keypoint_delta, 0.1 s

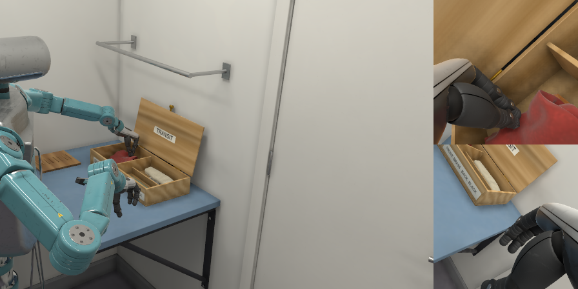R -221 723 1274, 7 99 16, 38 -17 91, 52, tips 15 13 124, 21 80 125, 4 80 125. L -317 823 1941, 4 100 3, -75 5 -66, 0, tips 14 -42 126, 21 -48 125, 4 -50 126. Base. Camera 1675, 3 36 93, 100 -9 0

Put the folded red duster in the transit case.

R500500500498501496502499504t500500500i500500500m500500500 L500503499506500506506499506t503483494i498508497m501506497 B500500500
